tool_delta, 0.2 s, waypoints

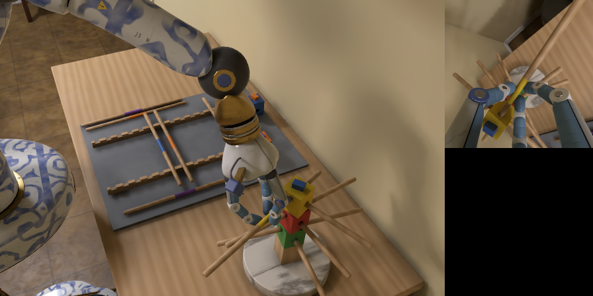R 72 577 453, 28 92 -28, -67 40 63, 15, tips 0 -15 148, 14 9 147, -13 9 147. Base. Camera 807, 0 68 73, 100 0 0

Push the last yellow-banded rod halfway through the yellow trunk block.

R535501502500500500508t500495500i504502500m496502500 B500500500
